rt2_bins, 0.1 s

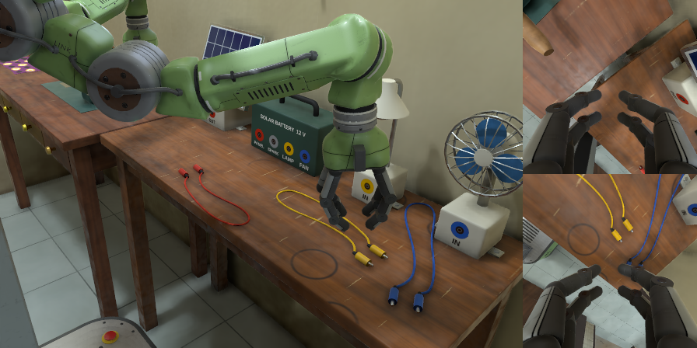R 352 -490 140, 9 -9 -99, 71 -69 13, 23, tips 18 -20 147, 18 20 147, -18 20 147, -18 -20 147. L 447 354 136, 6 2 -100, 78 -63 3, 24, tips 18 20 147, 18 -20 147, -18 -20 147, -18 20 146. Base. Camera -147 -829 522, 59 66 -47, 76 -66 2

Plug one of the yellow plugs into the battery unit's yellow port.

0 132 129 126 128 127 130 207 128 128 128 128 128 128 128 128 128 128 128 128 128 128 128 128 128 128 206 128 128 128 128 128 128 128 128 128 128 128 128 128 128 128
